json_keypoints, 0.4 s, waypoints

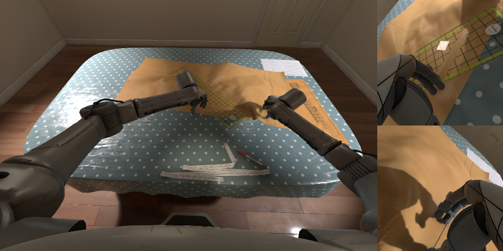R 717 -421 16, 2 -3 -100, 99 -16 2, 48, tips 13 18 133, 25 83 135, 6 83 135, -10 43 71. L 704 -31 43, -10 9 -99, -78 62 13, 64, tips 12 -11 134, 26 -91 135, 7 -91 135, -11 -44 72. Camera 129 1 663, 59 2 -80, 3 -100 0
{"right": {"points": [715.3, -417.6, 135.7, 683.5, -415.8, 15.0, 751.0, -427.0, 16.5], "thumb": [13.3, 18.2, 133.4], "index": [25.3, 82.9, 135.1], "middle": [6.4, 82.8, 135.4], "ring": [-10.4, 43.3, 71.3]}, "left": {"points": [715.0, -41.8, 162.4, 671.0, -5.3, 48.9, 736.2, -57.1, 38.0], "thumb": [12.1, -11.1, 133.7], "index": [25.5, -91.1, 135.3], "middle": [6.9, -91.3, 135.1], "ring": [-10.9, -43.6, 71.9]}}

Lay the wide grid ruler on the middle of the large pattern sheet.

{"right": {"points": [714.2, -417.4, 131.3, 683.3, -415.7, 10.5, 750.2, -426.9, 12.4], "thumb": [13.3, 18.6, 133.5], "index": [25.3, 83.0, 135.1], "middle": [6.4, 83.0, 135.4], "ring": [-10.4, 43.3, 71.5]}, "left": {"points": [714.1, -44.2, 141.8, 669.4, -7.0, 28.7, 734.1, -60.1, 17.2], "thumb": [11.6, -10.8, 133.6], "index": [25.5, -91.6, 135.3], "middle": [6.9, -91.8, 135.1], "ring": [-10.9, -43.6, 72.0]}}
